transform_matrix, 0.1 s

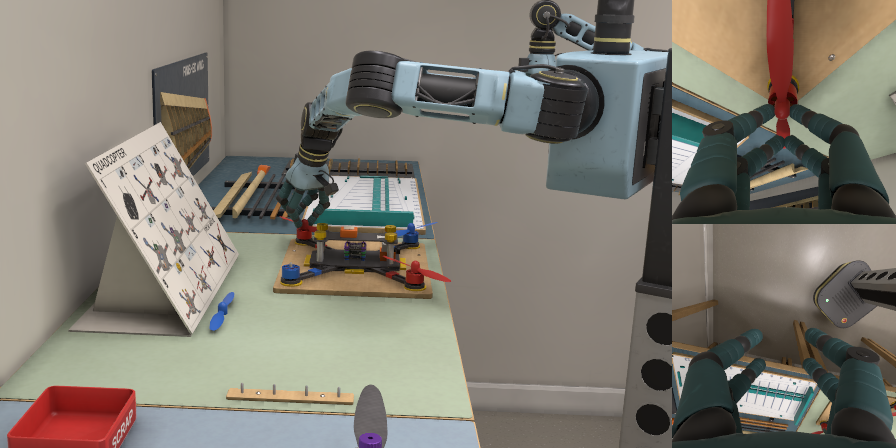R 325 -424 254, 0 0 -100, -70 71 0, 42, tips 19 -29 131, 19 29 131, -19 29 131, -19 -29 131. L 623 124 64, 32 -14 -94, 36 93 -1, 12, tips 19 12 131, 19 -16 131, -19 -6 129, -19 8 129. Base. Camera -367 1554 509, 51 -82 -26, -84 -54 2
right matrix: -0.712 -0.702 0.003 0.325 -0.702 0.712 0.000 -0.424 -0.002 -0.002 -1.000 0.254; gripper: 0.042; thumb: 0.019 -0.029 0.131; index: 0.019 0.029 0.131; middle: -0.019 0.029 0.131; ring: -0.019 -0.029 0.131
left matrix: -0.876 0.365 0.315 0.623 0.338 0.931 -0.138 0.124 -0.344 -0.015 -0.939 0.064; gripper: 0.012; thumb: 0.019 0.012 0.131; index: 0.019 -0.016 0.131; middle: -0.019 -0.006 0.129; ring: -0.019 0.008 0.129
base: 0.000 0.000 0.000

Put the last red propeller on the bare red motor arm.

right matrix: -0.712 -0.702 0.003 0.325 -0.702 0.712 -0.001 -0.424 -0.001 -0.002 -1.000 0.254; thumb: 0.019 -0.030 0.131
left matrix: -0.876 0.365 0.316 0.624 0.338 0.931 -0.138 0.124 -0.345 -0.015 -0.939 0.064; gripper: 0.019; thumb: 0.019 0.016 0.130; index: 0.019 -0.019 0.131; middle: -0.019 -0.009 0.128; ring: -0.019 0.011 0.128
